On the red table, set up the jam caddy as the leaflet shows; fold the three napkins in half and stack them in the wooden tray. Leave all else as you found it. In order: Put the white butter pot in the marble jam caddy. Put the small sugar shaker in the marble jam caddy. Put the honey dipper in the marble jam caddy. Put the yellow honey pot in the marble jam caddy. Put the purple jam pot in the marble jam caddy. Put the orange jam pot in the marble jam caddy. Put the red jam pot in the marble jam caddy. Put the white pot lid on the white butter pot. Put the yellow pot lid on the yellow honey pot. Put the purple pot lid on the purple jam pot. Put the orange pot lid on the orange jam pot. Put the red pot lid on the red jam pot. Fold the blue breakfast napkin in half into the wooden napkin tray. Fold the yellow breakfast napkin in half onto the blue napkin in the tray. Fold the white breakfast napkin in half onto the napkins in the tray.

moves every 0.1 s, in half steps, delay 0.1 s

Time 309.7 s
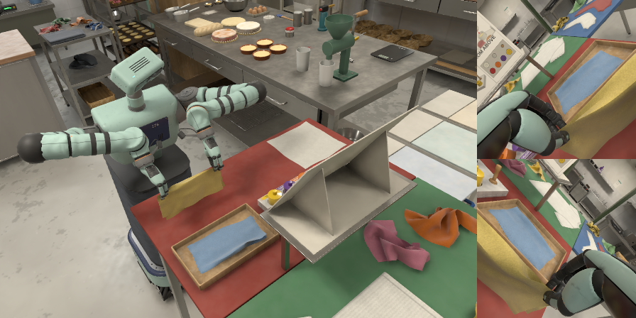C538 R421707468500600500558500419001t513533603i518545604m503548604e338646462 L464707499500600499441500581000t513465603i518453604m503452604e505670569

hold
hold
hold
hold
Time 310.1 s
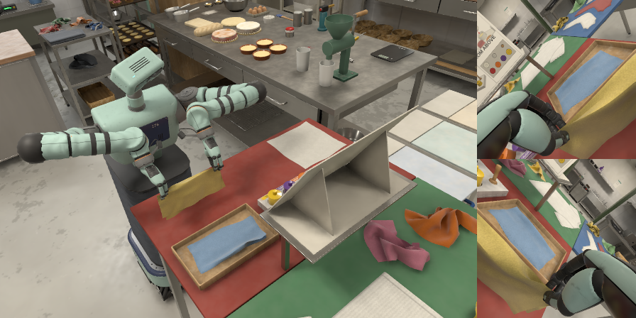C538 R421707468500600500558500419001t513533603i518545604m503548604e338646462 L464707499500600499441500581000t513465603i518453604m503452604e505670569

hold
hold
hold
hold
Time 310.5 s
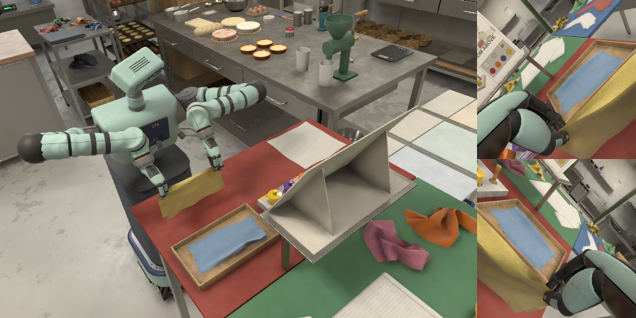C538 R421707468500600500558500419001t513533603i518545604m503548604e338646462 L464707499500600499441500581000t513465603i518453604m503452604e505670569

hold
hold
hold
hold
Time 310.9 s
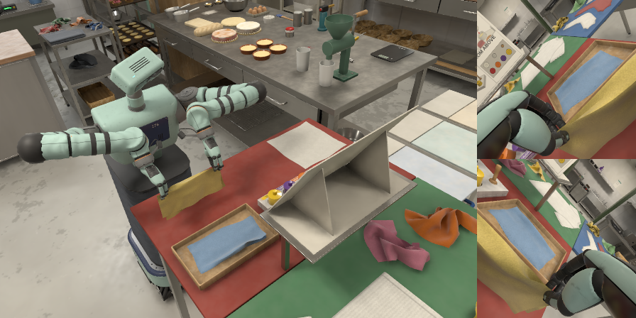C538 R421707468500600500558500419001t513533603i518545604m503548604e338646462 L464707499500600499441500581000t513465603i518453604m503452604e505670569

hold
hold
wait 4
R504500498 L504500498502500501500
R507504492 L508504491
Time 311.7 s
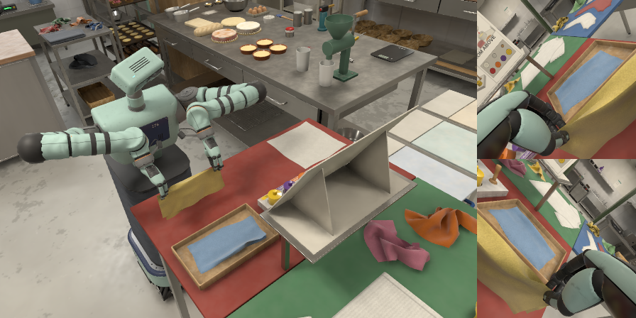C538 R421707468500600500558500419001t513533603i518545604m503548604e339647462 L465707499500600500441500581000t513465603i518453604m503452604e506670569

R511508485502500501500 L511508485502500501500
R516512481503500502500 L515512483
R518514478 L519514479503500502500
R521516475502498501500 L521514475503502502500
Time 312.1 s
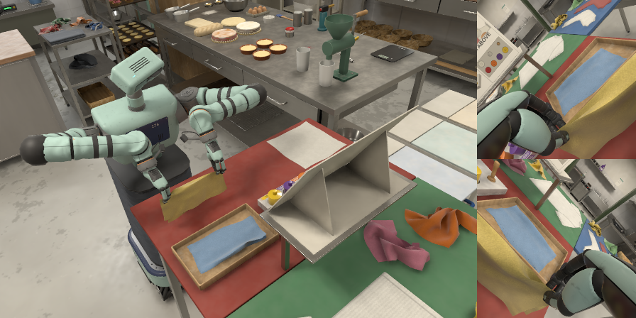C538 R425710464499600502558503419001t513533603i518545604m503548604e342649460 L468710495499600502441498581000t513465603i518453604m503452604e506674568

R521516473503500502500 L522516474503502502500
R521514473503500502500 L522516474
R521514473 L522516474502500501500
R521514473502500501500 L521514473503500502500
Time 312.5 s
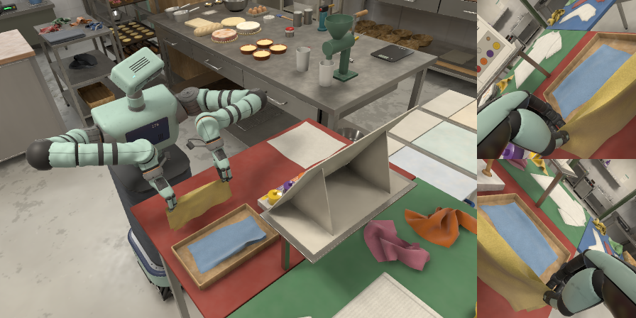C538 R430714458497600505559506419001t513533603i518545604m503548604e346652459 L473714489497600505442495581000t513465603i518453604m503452604e506679565

R521514473503500502500 L521512473503500502500e495528481
R521510473502500501500 L522510471502500501500
R521508473502500501500 L523508469501500503500
R522508471502500501500 L522508471501500503500
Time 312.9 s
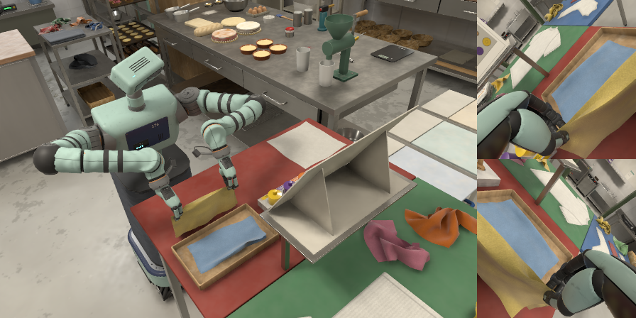C538 R434718451495600507558509419001t513533603i518545604m503548604e350655457 L478718482495600508442491581000t513465603i518453604m503452604e504683561

R523508469502500501500 L523508472502500501500
R522508471502500501500 L522510471502500501500
R521510473502500501500 L522510471502500501500
R519512472502500501500 L521512473502500501500
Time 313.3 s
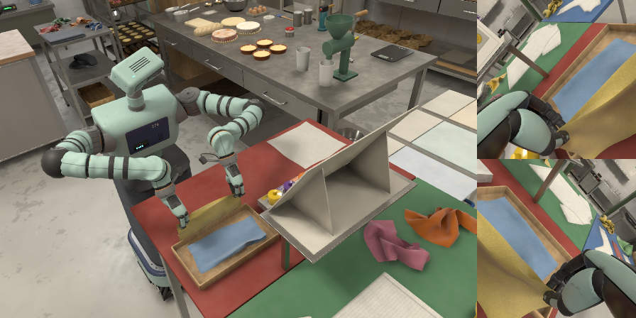C538 R440720444493599509558511420001t513533603i518545604m503548604e356658457 L483721475493599510443488581000t513465603i518453604m503452604e502686557

R519512472 L519514472
R521514473500500500500 L519514472
R520516474 L520516474500500500500
R520518474500500500500 L520518474
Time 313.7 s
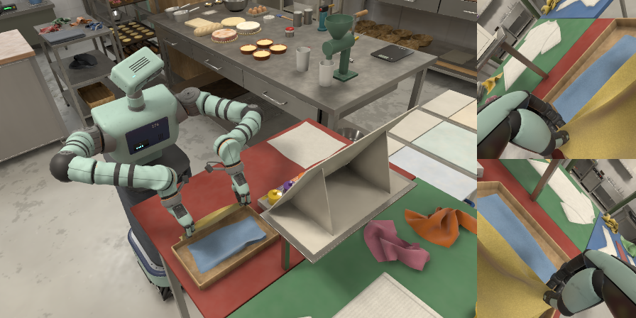C538 R445724437492599511558513420001t513533603i518545604m503548604e361662456 L488724468492599511443486581000t513465603i518453604m503452604e500689553

R518518473 L518518473
R517518475500500500500 L519518476
R517520475 L519518476
R519520476 L517520475500500500500
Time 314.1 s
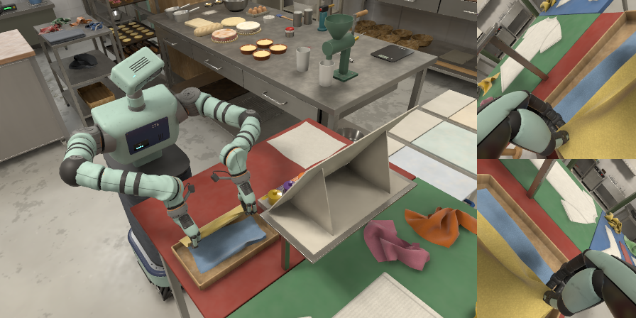C538 R449729431492599512558514420001t513533603i518545604m503548604e366668457 L493729462492599512443486581000t513465603i518453604m503452604e497692548

R518522478 L519520476
R516522477 L519520476
R516522477 L517520475
R515520479 L516520477
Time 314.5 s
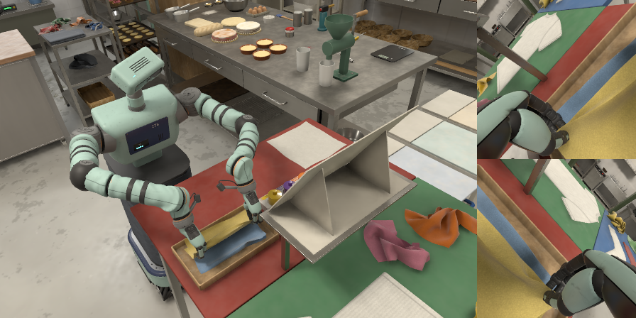C538 R453735425492599512558514420001t513533603i518545604m503548604e372673457 L497735456491599512443485581000t513465603i518453604m503452604e492695543

R514516480 L516516481
R512514484 L512512484
R509510489 L507510488
R505508491 L507506492
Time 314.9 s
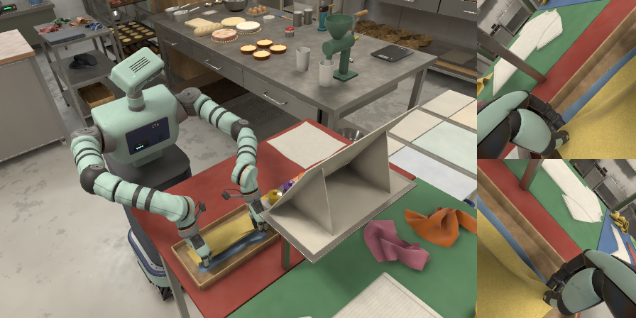C538 R457739421492599512558514420001t513533603i518545604m503548604e377678459 L500739451491599512443485581000t513465603i518453604m503452604e488696539

R504504493 L505504496
R502500497 L502502497
hold
hold
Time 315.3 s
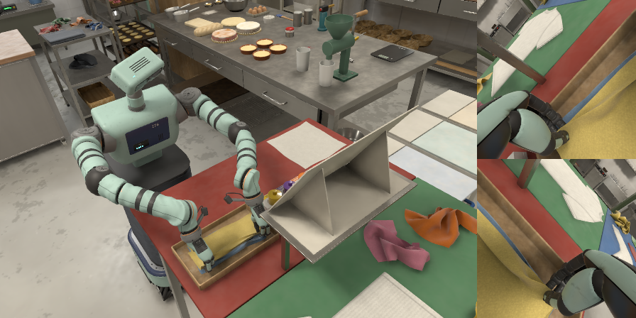C538 R458740419492599511558514420001t513533603i518545604m503548604e378680459 L502741449492599512443485581000t513465603i518453604m503452604e487697538

R498498503
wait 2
R496496502
hold
L497494505
hold
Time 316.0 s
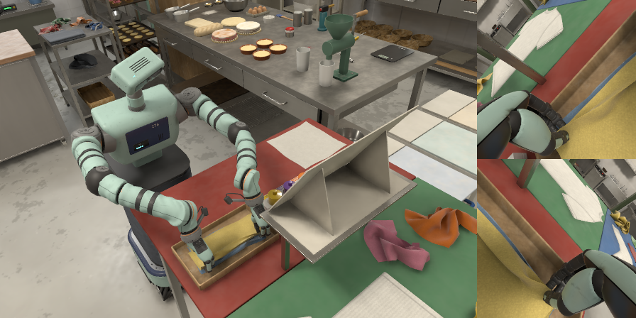C538 R458740419492599511558514420001t513533603i518545604m503548604e378680459 L502741449492599512443486581000t513465603i518453604m503452604e487697538

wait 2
Rt500505499i500497499 Lt500496499i499503499m500500499
Rt500499500i500502500m500502500 Lt500502500i500499500m500497500
Rt500493501i500507501m500505501 Lt499509502i500494501m500494501
Rt500491501i500509501m500506501 Lt500511502i500493501m500494501
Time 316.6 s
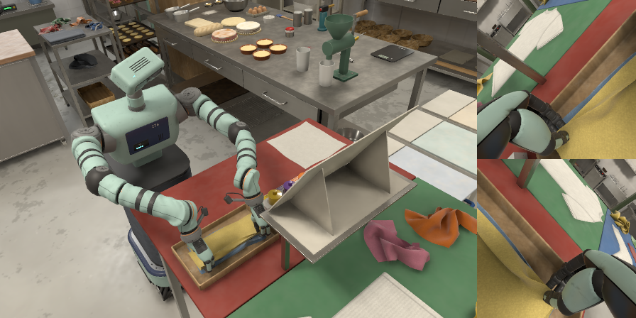C538 R458740419492599511558514420004t513532603i518548604m503550604e378680459 L502740449492599512443486581005t513467603i518451604m503450604e487697538

Li500494501
hold
hold
hold
hold
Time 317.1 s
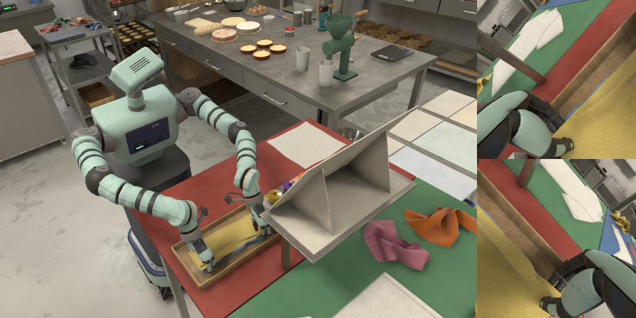C538 R458740419492599511558514420017t513524604i518555605m503554605e378680459 L502740449492599512443486581018t513476605i518446605m503446605e487697538

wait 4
R495496504
hold
hold
hold
R499490502 L498490503
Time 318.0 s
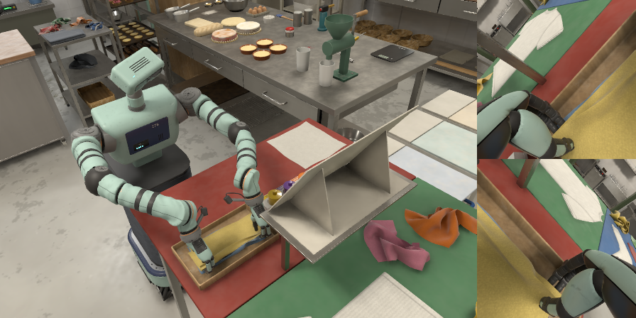C538 R458740419492599511558514420017t513524604i518555605m503554605e378679459 L502740449492599512443486581018t513476605i518446605m503446605e487697538

R500482500 L499482502
R502474501 L499474502
R501468503 L498468503
R495466509498500499500 L493464508497500498500
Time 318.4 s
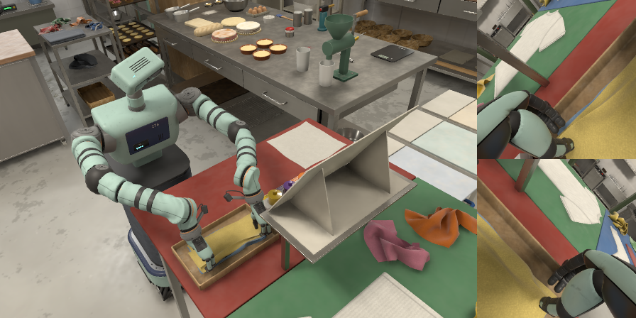C538 R458736419492599511558514420017t513524604i518555605m503554605e379677460 L502736449492599512443486581018t513476605i518446605m503446605e487694538

R489464515497500498500 L486464515495500497500
R485466521495500497500 L481468524495498497500
R480472526494500494500 L478472529493498496500
R476478530494500494500 L476478530494500494500
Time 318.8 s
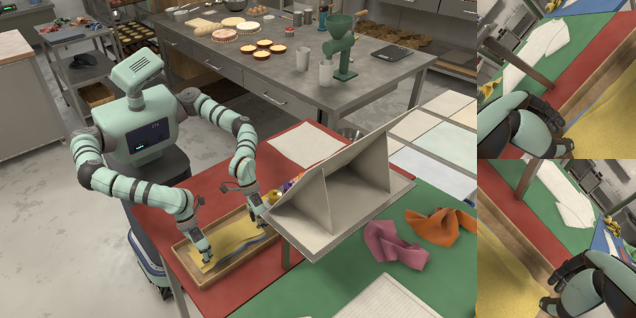C538 R456729422495600507559509419017t513524604i518555605m503554605e372671458 L499729453495600507441492581018t513476605i518446605m503446605e493693543

R475484532495502497500 L474486533496500495500
R475492532495500497500 L474492533495500497500
R475498532495500497500 L474496533495500497500
R478498529498500496500 L476500530497500498500
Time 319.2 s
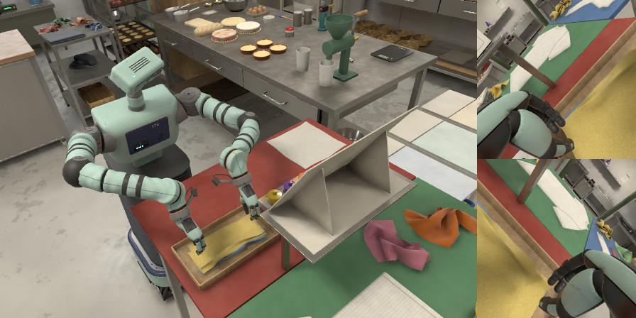C538 R451728429498600502558503419017t513524604i518555605m503554605e364666456 L493728460499600502441498581018t513476605i518446605m503446605e498693550

R480498526499500497500 L480500526498500499500
R483498520498500499500 L484498519498500499500
R488498514498500499500 L486498515
R491498511 L490498513500500500500
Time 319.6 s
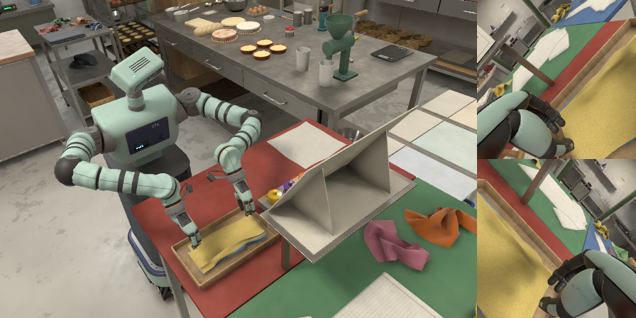C538 R447728433500600500558500419017t513524604i518555605m503554605e361664456 L490728464500600500441500581018t513476605i518446605m503446605e500694553

R493498508500500500500 L495498509
R495498504 L497498505
hold
L499498502498500499500
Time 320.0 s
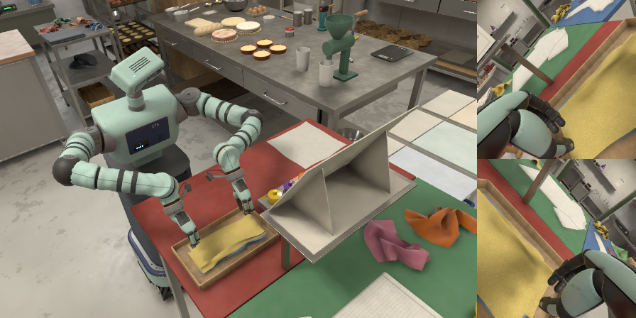C538 R447728434500600501558500419017t513524604i518555605m503554605e360664456 L489728465500600500441500581018t513476605i518446605m503446605e501694554

hold
L498496503
hold
Rt500499500m500501500
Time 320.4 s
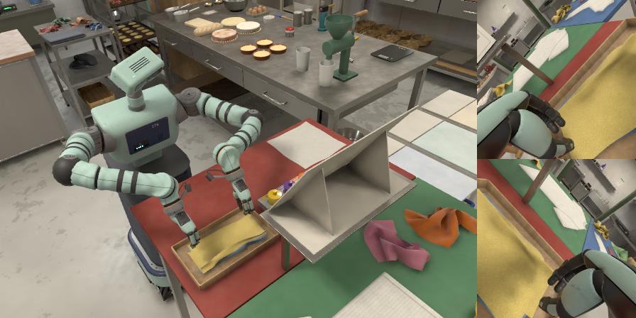C538 R447728434500600501558500419017t513524604i518555605m503554605e360664456 L489728465500600500441501581018t513476605i518446605m503446605e501694554

R501498498
R504500493t500498500i500501500
R507502488
R510502483i500502500m500502500
R512502479
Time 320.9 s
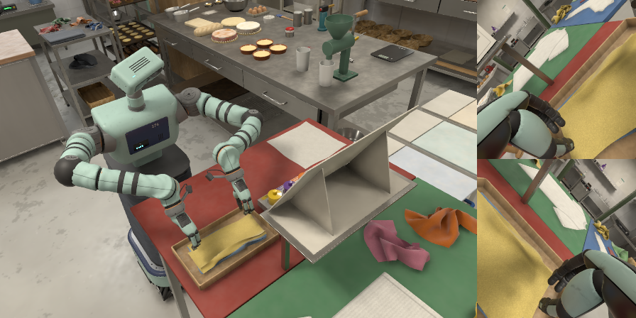C538 R448729432500600501558501419020t513523604i518556605m503555605e362666456 L489728465500600500441501581018t513476605i518446605m503446605e501694554

R513504478498500499500t500498500i500502500m500502500
R513504478
R513504478t500497500i500502500m500502500
R513506478
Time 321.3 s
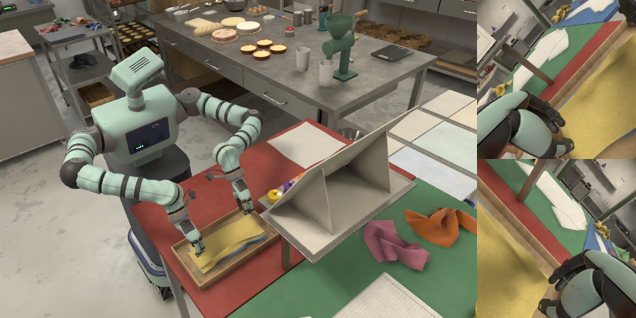C538 R451730426500600500558500419023t513521604i518558605m503558605e365669456 L489728465500600500441501581018t513476605i518446605m503446605e501694554

R513506478
R512510479
R510516483
R507520488
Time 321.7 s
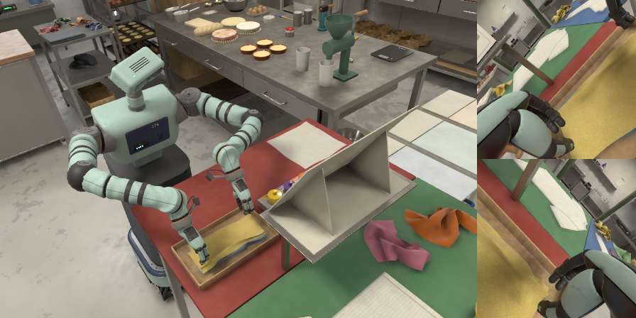C538 R455733421500600501559500419026t513520604i518559605m503559605e370673456 L489728465500600500441501581018t513476605i518446605m503446605e501694554

R504524493
R499524497
R498518499
R499514502
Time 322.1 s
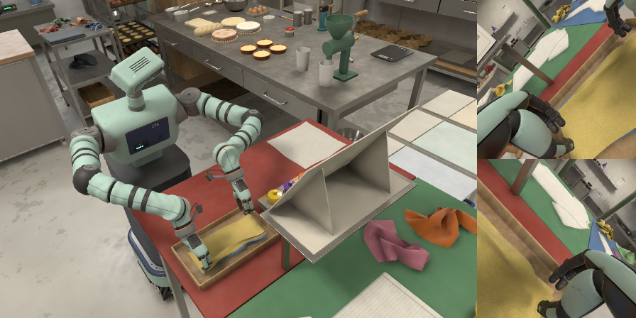C538 R456739419500600500558500419026t513519604i518559605m503559605e371676456 L489728465500600500441501581018t513476605i518446605m503446605e501694554

R498510503
R498506503
R498504503
hold
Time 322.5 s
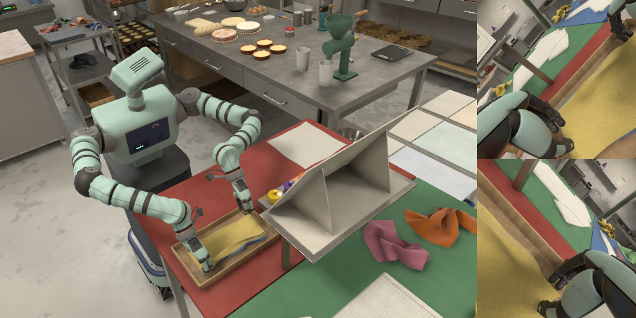C538 R456742419500600500558500419026t513519604i518559605m503559605e371678456 L489728465500600500441501581018t513476605i518446605m503446605e501694554

hold
R497496501
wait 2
R498498503497500498500
R498500503495500497500t500502501i500497500m501497500
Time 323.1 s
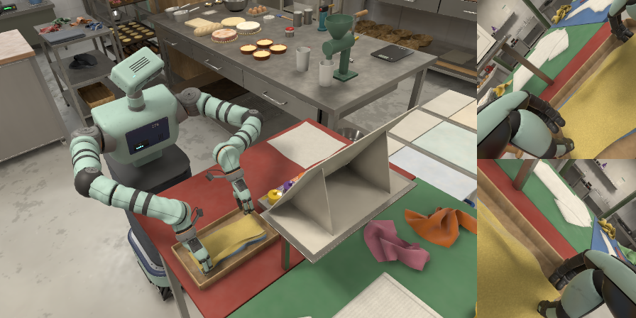C538 R456742419500600500558500419026t513519604i518559605m503559605e371678456 L489728465500600500441501581018t513476605i518446605m503446605e501694554

Rt500504501i500495500m501495500
R498498499t500504500i500495500m500495500
Rt500506500i500495500m500495500
R500496500t500505500i500495500m500495500
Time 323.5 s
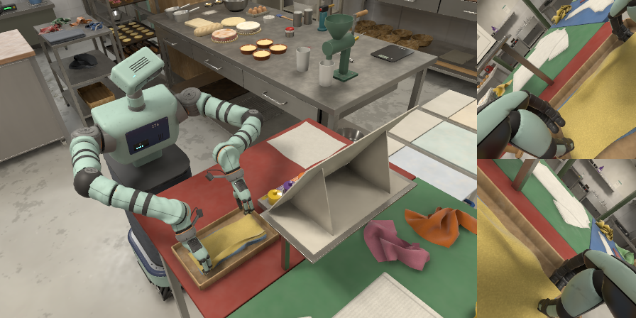C538 R456742418501600498558498419019t513523605i518554605m504554605e371678456 L489728465500600500441501581018t513476605i518446605m503446605e501694554

R500496500t500505500i500494500m500495500
R500496500t500505500m500495500
R501496498t500506498i499496498m500498499
Rt501518493i499489495m500494497
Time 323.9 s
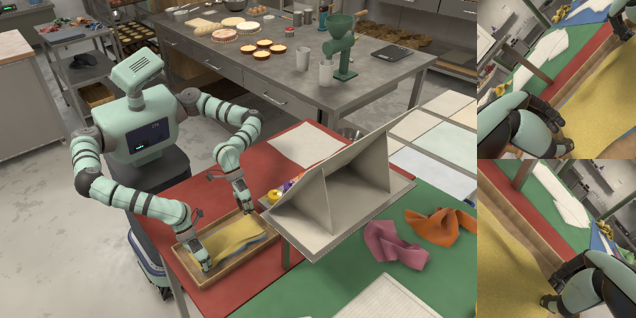C538 R456742418501600498558498419007t513529605i518548606m504548605e372678456 L489728465500600500441501581018t513476605i518446605m503446605e501694554

Rt503525489i499484493m500491496
Rt502519491i499488495m500493497
Rt502516492
R497498501t502513494i498491496m501497499
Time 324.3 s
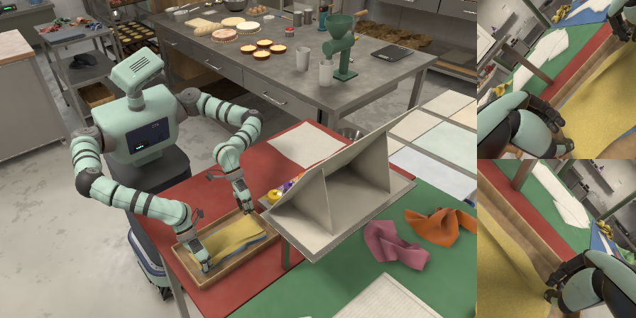C538 R456742418501600498558498419000t512536602i518544604m503544603e372678456 L489728465500600500441501581018t513476605i518446605m503446605e501694554

Rt503510496i500492497m501498499
Rt503508498i500494498m500499500
Rt502506498i499495499
Rt502504499i500496499m500499500
Ri500496499
Rt502502499i500498499
